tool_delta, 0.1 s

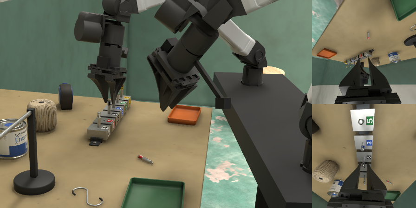R -106 389 1172, -10 97 -20, 96 4 -28, 18. L 41 322 944, -45 78 43, -69 0 -72, 24. Camera 461, 1 32 95, 100 -4 0

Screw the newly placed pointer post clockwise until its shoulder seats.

R500499500491500450500 L500500500
